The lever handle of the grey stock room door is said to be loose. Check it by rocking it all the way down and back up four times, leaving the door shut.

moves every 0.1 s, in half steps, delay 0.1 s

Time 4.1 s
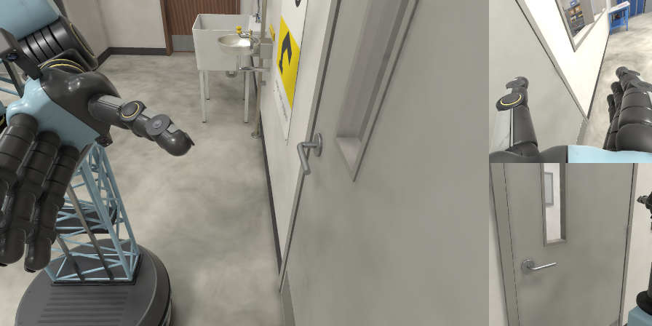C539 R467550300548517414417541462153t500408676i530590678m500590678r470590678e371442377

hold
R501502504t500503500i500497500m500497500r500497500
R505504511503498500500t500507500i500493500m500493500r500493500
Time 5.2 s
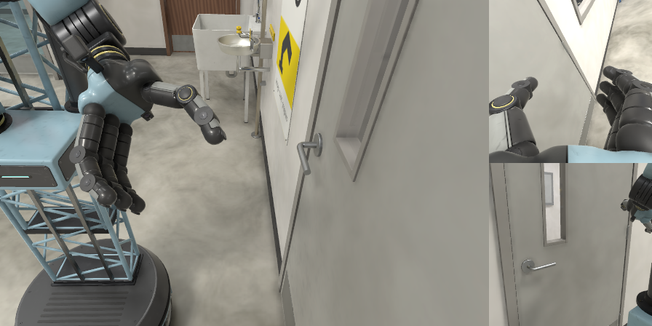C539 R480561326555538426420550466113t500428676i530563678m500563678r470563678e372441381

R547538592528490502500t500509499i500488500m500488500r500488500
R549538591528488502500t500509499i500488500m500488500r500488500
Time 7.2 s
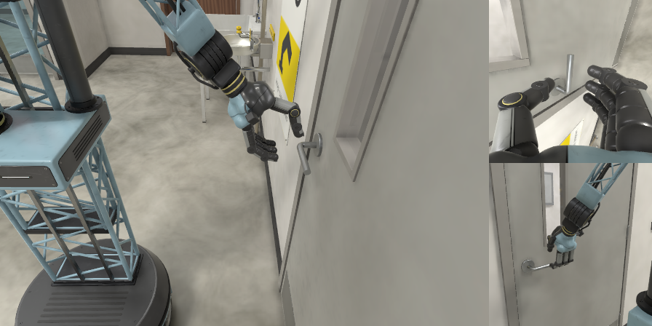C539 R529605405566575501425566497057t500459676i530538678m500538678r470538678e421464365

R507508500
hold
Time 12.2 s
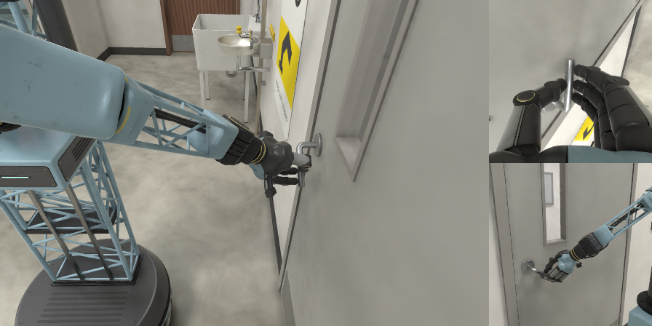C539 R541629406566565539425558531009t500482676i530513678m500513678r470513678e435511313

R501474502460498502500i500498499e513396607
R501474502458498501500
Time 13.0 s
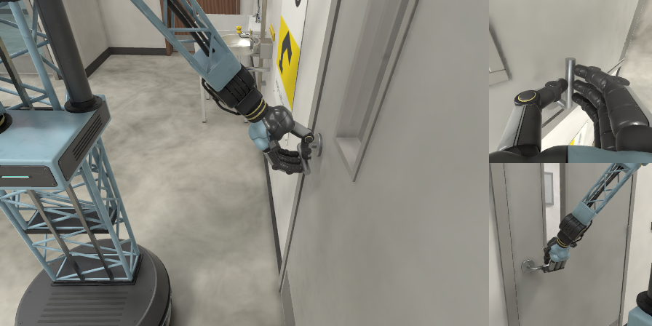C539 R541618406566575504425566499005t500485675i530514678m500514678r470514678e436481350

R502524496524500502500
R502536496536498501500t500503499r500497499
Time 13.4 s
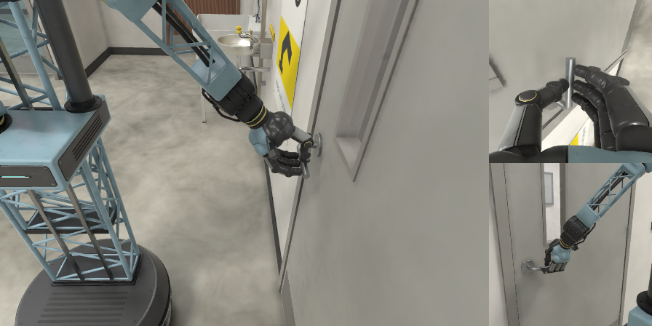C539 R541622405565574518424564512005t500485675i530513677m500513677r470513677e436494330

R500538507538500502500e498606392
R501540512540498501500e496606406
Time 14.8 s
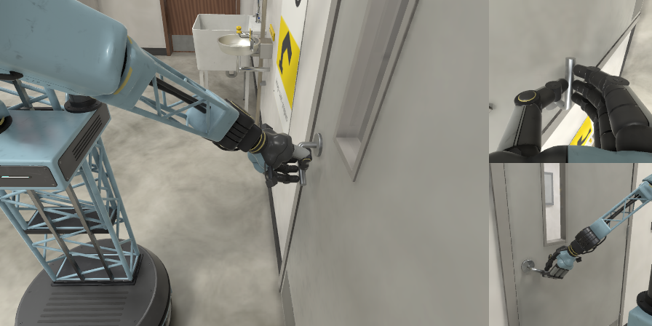C539 R541625406566569530425562522005t500484676i530512677m500512677r470513677e436502320

R502474503458500501500e510402626
R502472503458500501500
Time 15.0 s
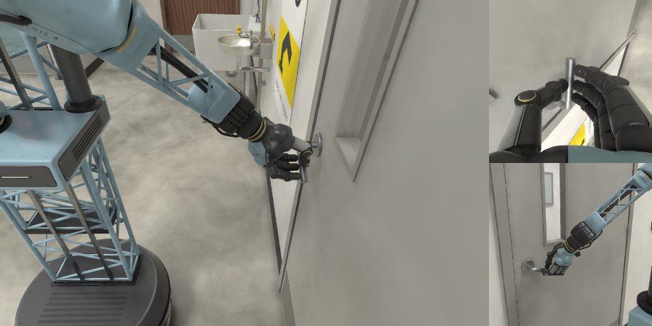C539 R541622405566573520425565513005t500484675i530512677m500513677r470513677e436492332

R502474503466502500500
R502482503474502502500
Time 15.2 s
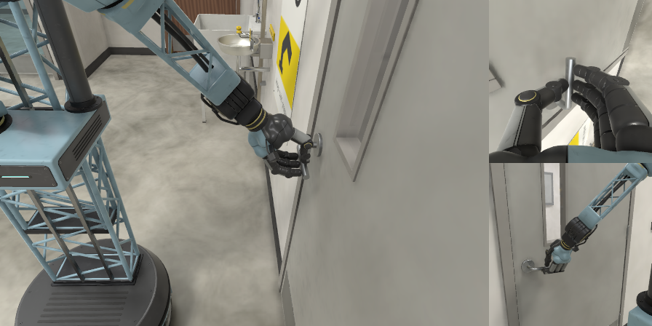C539 R541619406566574509425566504005t500485675i530513677m500513677r470513677e436485343

R504492502484500502500
hold
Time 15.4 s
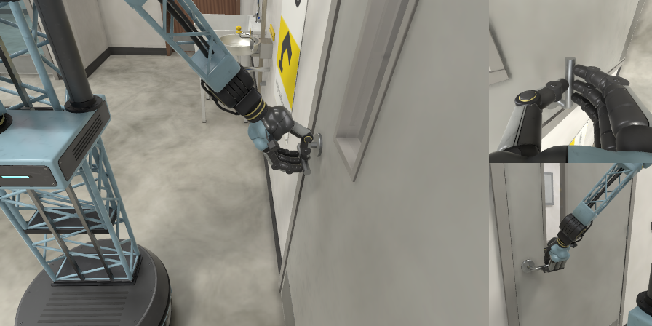C539 R541618406566575503425566499004t500486675i530513677m500513677r470513677e436482349

Rr500498499
R502500499
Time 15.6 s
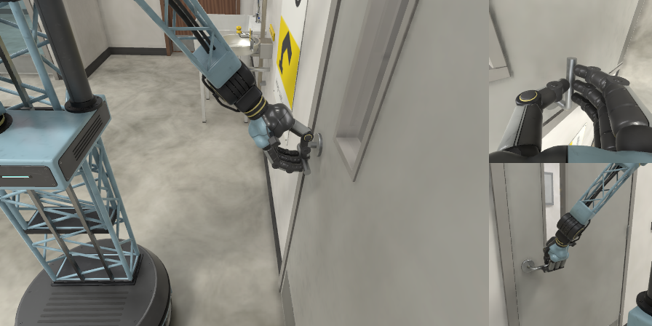C539 R541617406566575502425566498003t500487675i530513677m500513677r470513677e436482349

hold
R503506498507500500500
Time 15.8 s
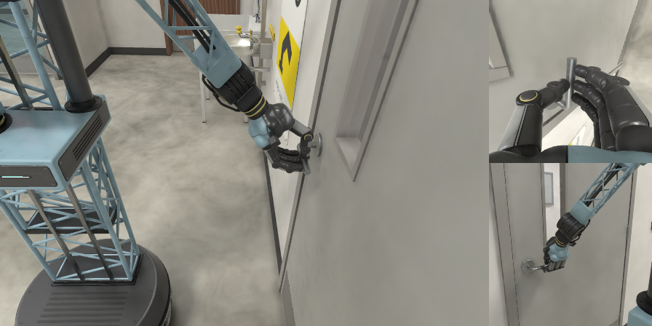C539 R541617406566576502425566498003t500487675i530513677m500513677r470512677e436482350

R502514496514500499500i500498499m500498499r500498500
R502524496526500501500
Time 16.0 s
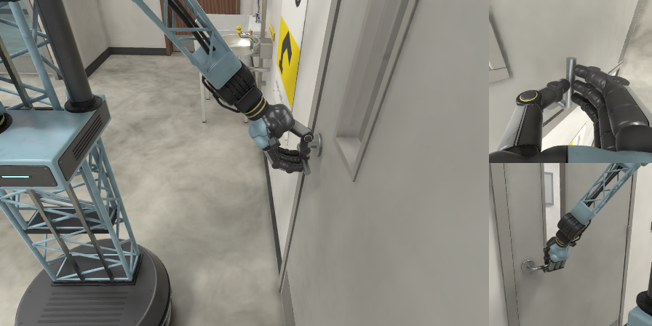C539 R541618406566575506425566501002t500487675i530512677m500512677r470512677e436484346

R503536498534500503500
R502538499540500501500i500499500
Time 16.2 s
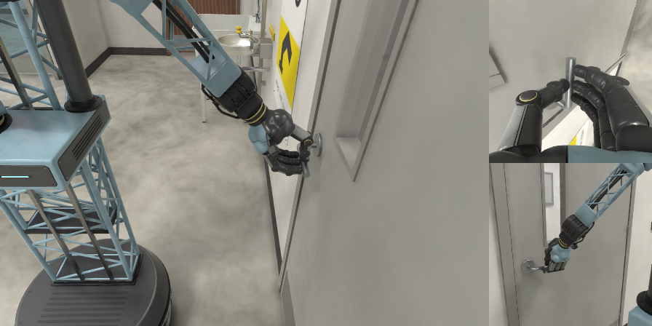C539 R541621405565575514424564509002t500487675i530512677m500512677r470511677e436489337

R502540503540500501500
R502540506540500501500e496608389
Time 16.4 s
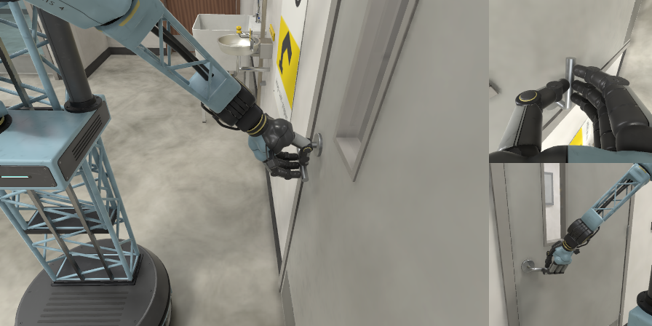C539 R541624406565572525424562518002t500486675i530512677m500512677r470511677e436499324

R501540512543498501500e494608403
R502540516543498501500e494616410
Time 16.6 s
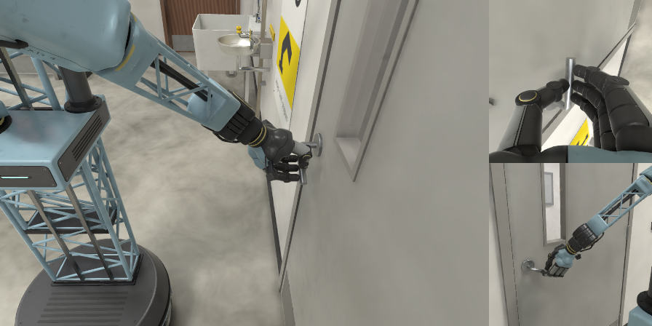C539 R541627406565568535424559528003t500486675i530512677m500511677r470511677e435509314

R501540519540498501500e493626416
R501534519533498501500e491620430
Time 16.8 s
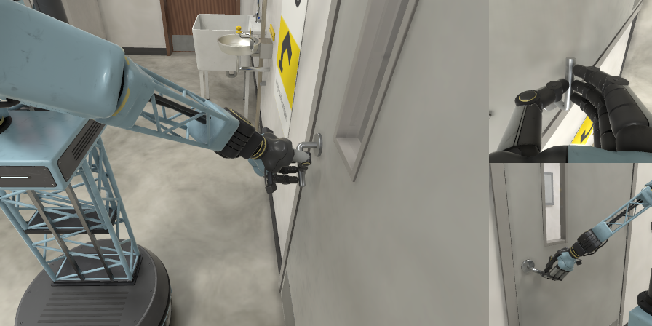C539 R541630407565562544424554536003t500486675i530511677m500511676r470511677e434521305

R501526519526498501500e492602449
R502516513511500502500m500500501e501542484
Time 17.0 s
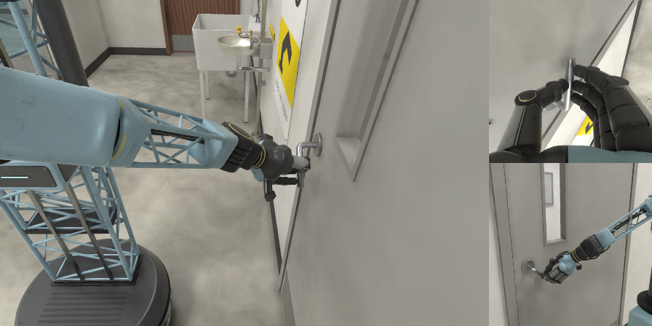C539 R541631408565557550424551541003t500485675i530511677m500511676r470511677e432530299

R503508510493498500500t500505499r500501500e514478522
R504496505476498500500e523426555
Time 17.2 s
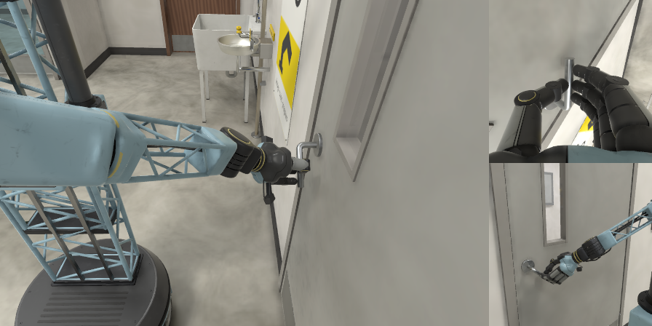C539 R541631408565558549424552540004t500485675i530511677m500512677r470511677e432529300

R504486499466498500500e524396577
R503480498461500501500t500504499r500499500e523388590
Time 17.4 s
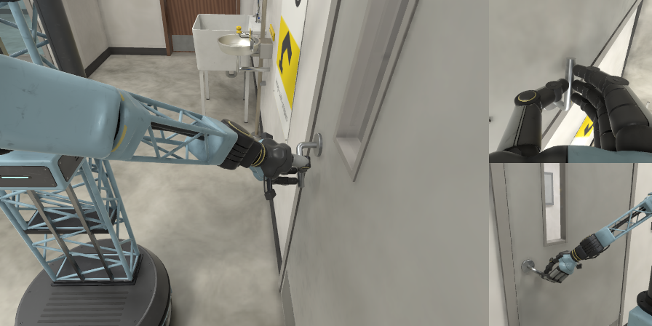C539 R541629407566563542425557533004t500485675i530512677m500512678r470512677e434518307

R503478500460500502500e518396593
R503476500460500502500m500499499e516404597
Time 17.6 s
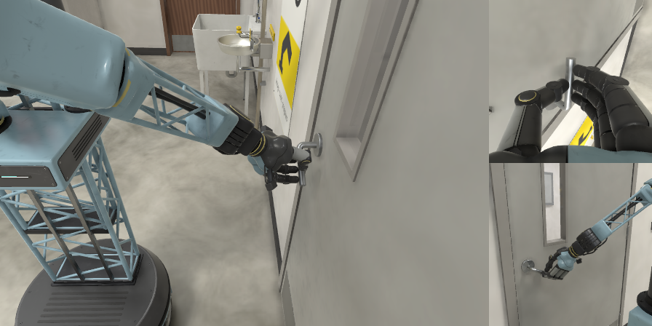C539 R541626406566568532425561525004t500486675i530512677m500512678r470512677e435508315

R503474500458500501500e514402611
R504472502458500501500e510402623
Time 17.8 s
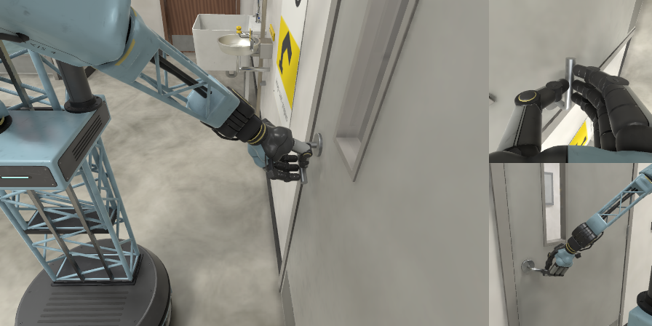C539 R541623405566572522425564516004t500486675i530512677m500512677r470512678e436498325

R504472505458500501500
R504476505466500500500
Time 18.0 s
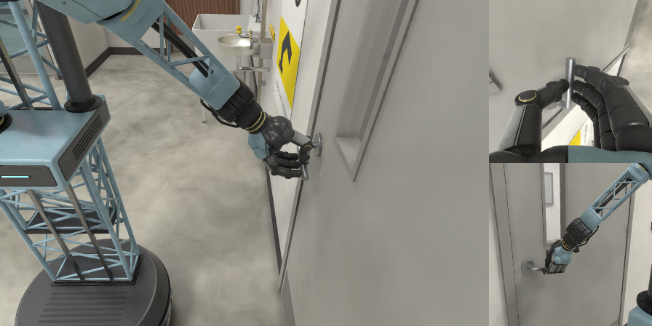C539 R541620406566574511425566506003t500486675i530512677m500512677r470513678e437489338

R504482502474500502500
R503496500491502501500
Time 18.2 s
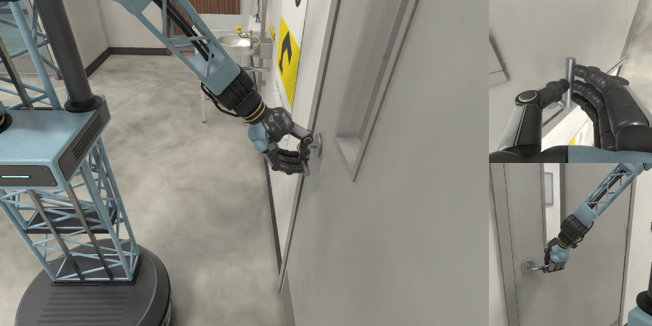C539 R541618406566575504425566499003t500486675i530512677m500512677r470512678e436484346

R503510498508502501500
R502524496524500502500r500498499
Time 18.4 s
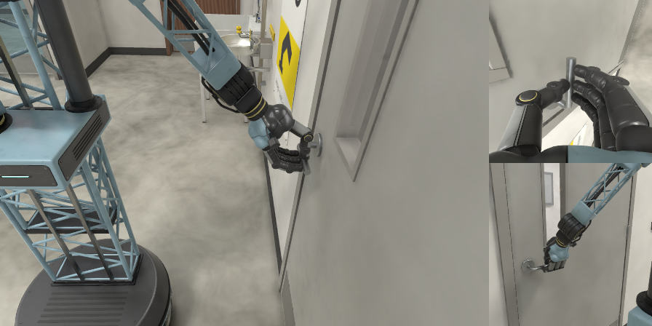C539 R541618406566575505425566501002t500487675i530512677m500512677r470512677e436484345

R502534496534500503500t500502500
R502540499540500501500
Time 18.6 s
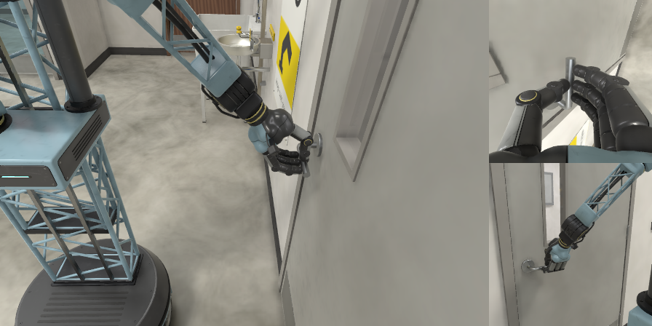C539 R541621406565575514424564509002t500487675i530512677m500512677r470512677e436490336

R502540503540498501500
R503540508540498501500e497606394
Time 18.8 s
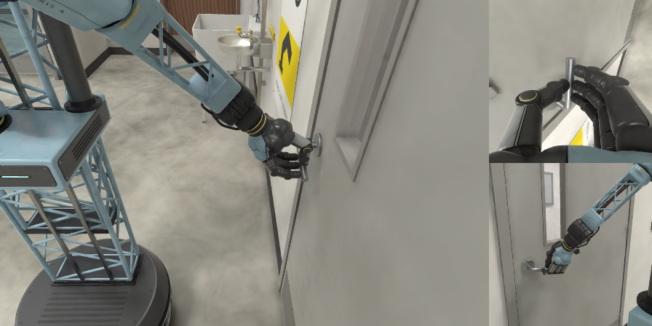C539 R541624406565572525424562518002t500486675i530512677m500512677r470511677e436500323

R501540512543498501500e494610403
R502540516543498501500e493616411
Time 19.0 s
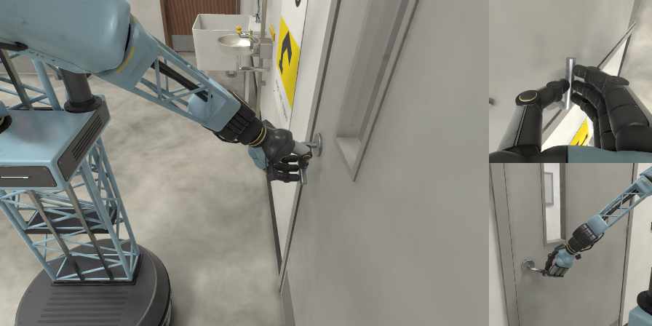C539 R541627406565568535424559527002t500486675i530512677m500512677r470511677e435510313

R501540519540498501500e493624419
R501534522533500501500e492618431
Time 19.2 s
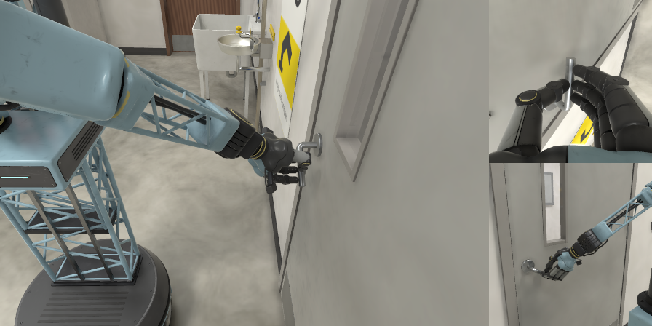C539 R541630407565562544424554536002t500486675i530512677m500512677r470511677e434521305

R501526519526500501500e492600449
R502516513510498500500r500500501
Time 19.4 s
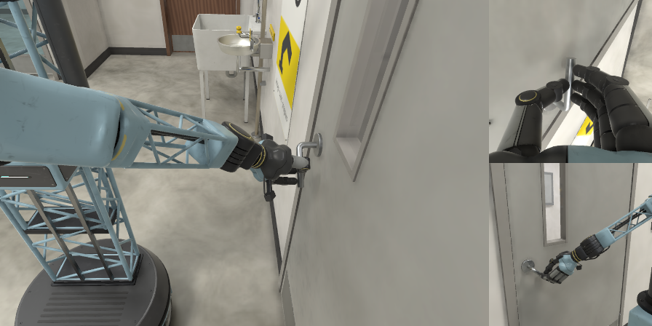C539 R541631408565557549424551541003t500485675i530511677m500512677r470511677e432531299

R503508510493498500500t500504499
R504498505477498502500e523424555
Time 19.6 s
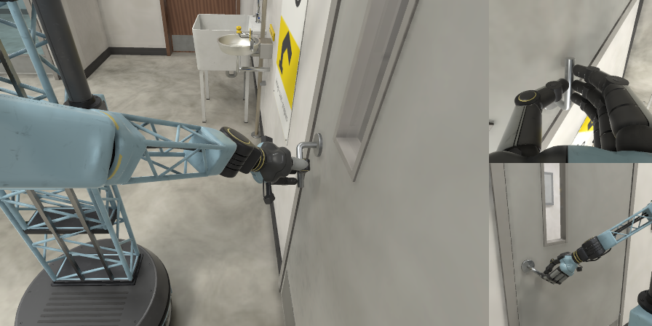C539 R541631408566558548425552540003t500485675i530511677m500512677r470511677e432530299

R503486500467498502500e525394578
R503480498461498501500e523388590
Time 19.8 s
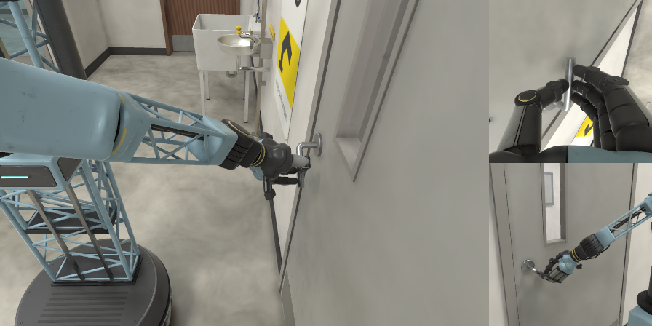C539 R541629407566563542424556533003t500486675i530511677m500512677r470512678e434519306

R504478499458498501500r500499499e518396593
R503478500460500502500e516398604
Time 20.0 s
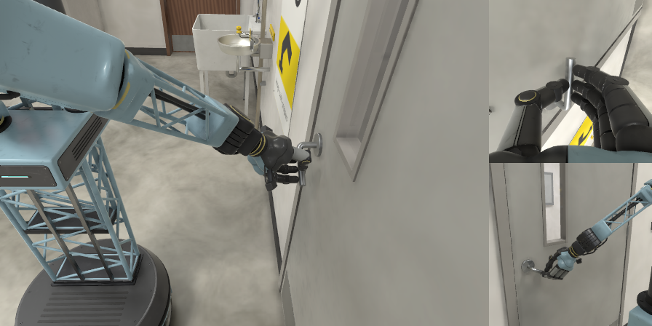C539 R541626406566568532425561524003t500486675i530512677m500512677r470512678e435508315

R503476500461500501500
R504474502461500501500
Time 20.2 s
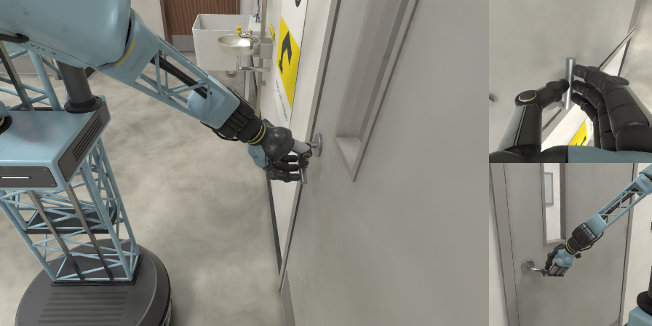C539 R541623405566572523425564516003t500486675i530512677m500512677r470512677e436498325

R505474504458500501500
R504476505464502501500
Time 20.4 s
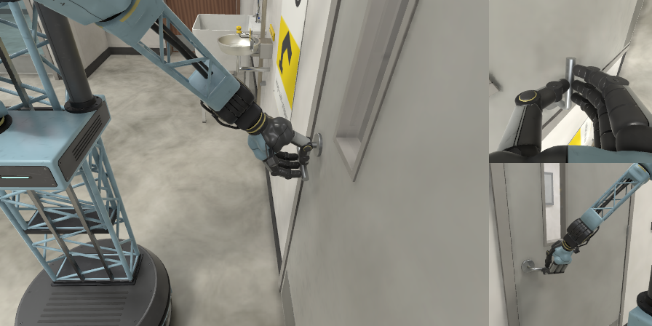C539 R541620406566574512425566506002t500487675i530512677m500512677r470512677e437489338

R502480503473502500500
R504490502483500500500t500502500
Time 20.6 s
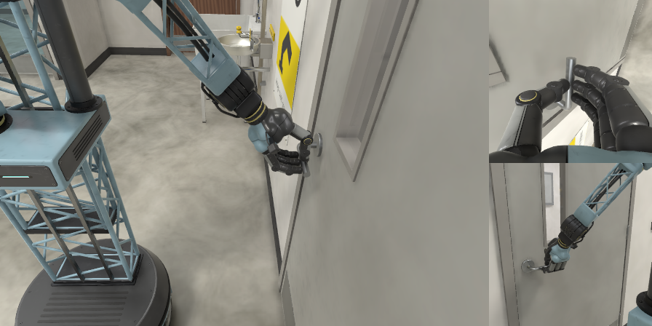C539 R541618406566575505425566500002t500487675i530512677m500512677r470512677e436483347

hold
hold
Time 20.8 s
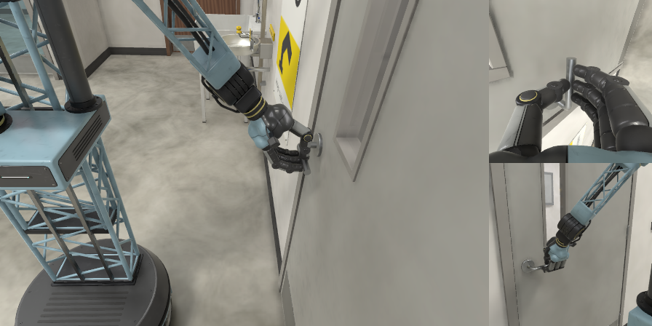C539 R541618406566575502425566498002t500487675i530512677m500512677r470512677e436482349

R500500497
R499498498t500501500i500499500r500499500
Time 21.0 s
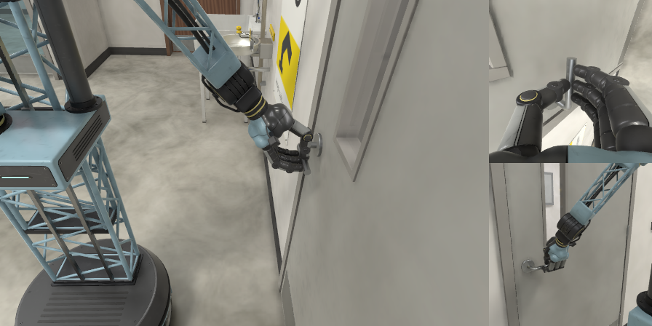C539 R541617406566575502425566498002t500487675i530512677m500512677r470512677e436482350

R492490499t500500499i500501500m500501500r500501500
R482482499t500499500
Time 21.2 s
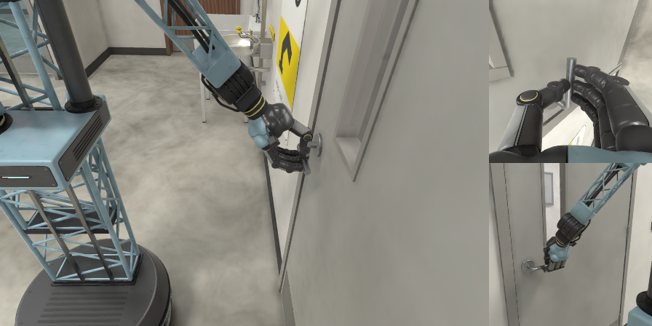C539 R540617406566575502425566498001t500488675i530512677m500512677r470512677e435481350

R462466498t500495500i500504500m500504500r500504500
R443456500t500491501i500507501m500507501r500507501
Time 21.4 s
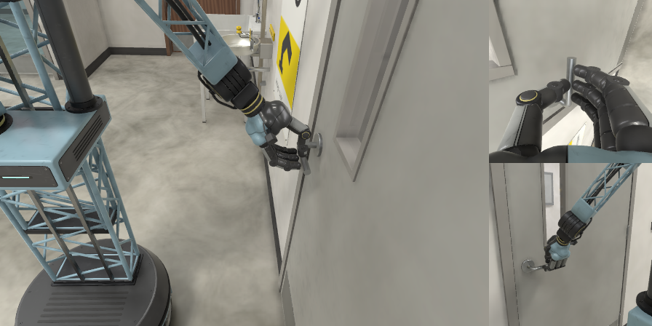C539 R537614406566575502425566498003t500487675i530513677m500513677r470513677e432478350

R423450499t500488501i500510501m500511501r500510501
R409452497t500487501i500512501m500512501r500512501
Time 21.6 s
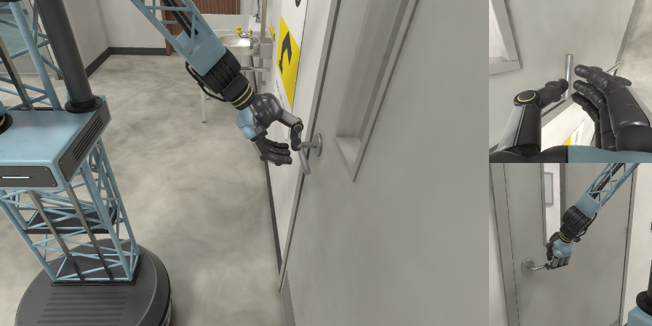C539 R529608405566575502425566498014t500481675i530518678m500518678r470518678e425471350

R406460497t500487500i500513500m500513500r500513500e424438518
R414470498t500487500i500513500m500513500r500513500e432448519
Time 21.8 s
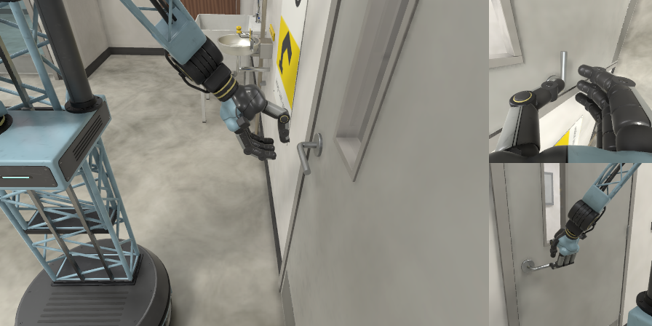C539 R519603405566575502425566498029t500474676i530526678m500526678r470525678e417465351

R436484500t500487500i500512500m500513500r500513500e452466512
R459492498t500487500i500512500m500512500r500512500e472482506
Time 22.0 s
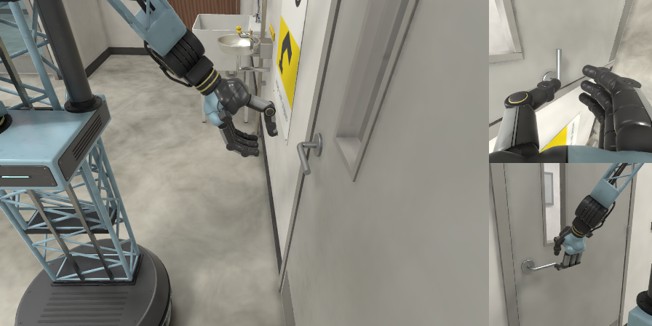C539 R511601405566575502425566497044t500466676i530533678m500534678r470533678e411461353

R482498499t500487500i500511500m500512500r500512500
Rm500507500r500507500
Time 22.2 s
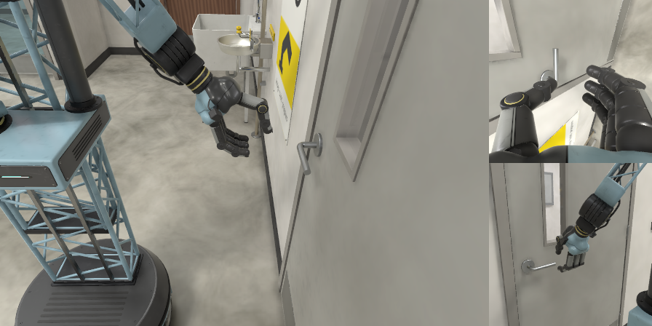C539 R509601405566575502425566498058t500459676i530540678m500540678r470540678e409460353

Rr500504500
hold
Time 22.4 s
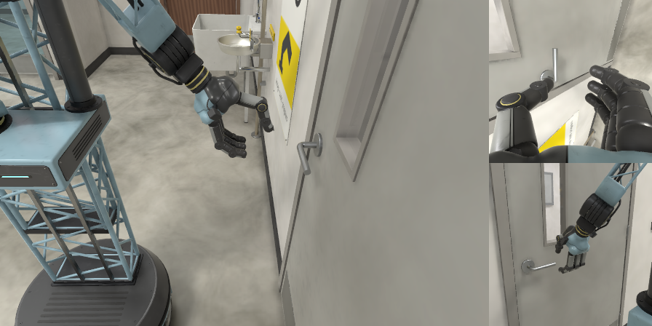C539 R509601405566575502425566498066t500455676i530543678m500544678r470543678e409460353

hold
hold
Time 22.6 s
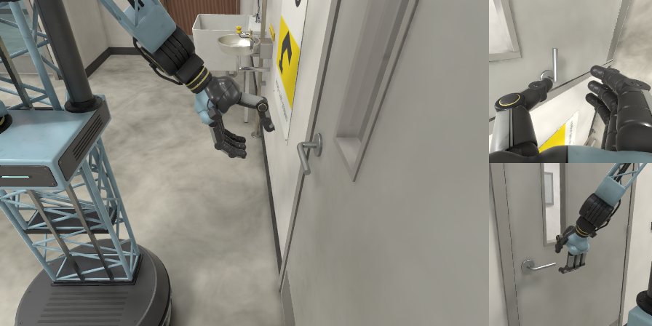C539 R509601405566575502425566498067t500454676i530544678m500544678r470544678e409460353

hold
hold
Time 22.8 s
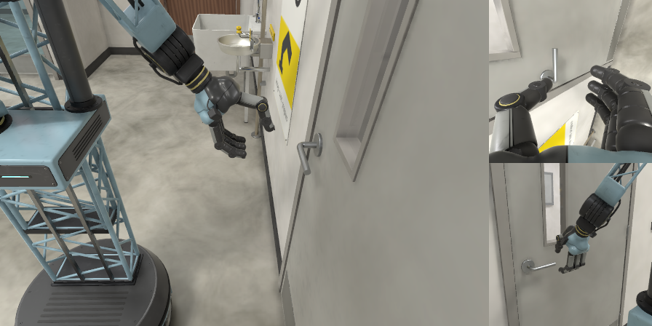C539 R509601405566575502425566498067t500454676i530544678m500544678r470544678e409460353

hold
hold
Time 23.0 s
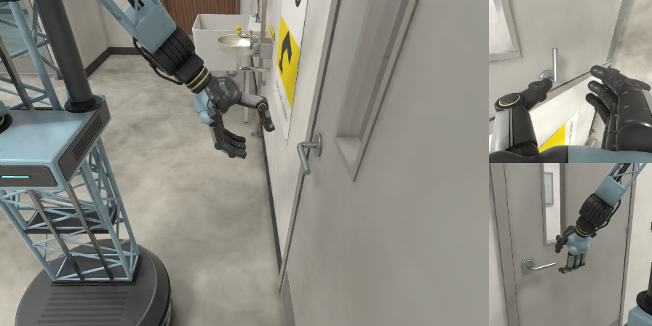C539 R509601405566575502425566498067t500454676i530544678m500544678r470544678e409460353

hold
hold
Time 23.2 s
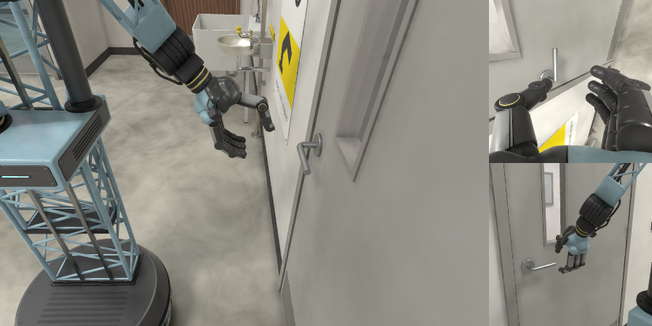C539 R509601405566575502425566498067t500454676i530544678m500544678r470544678e409460353

done
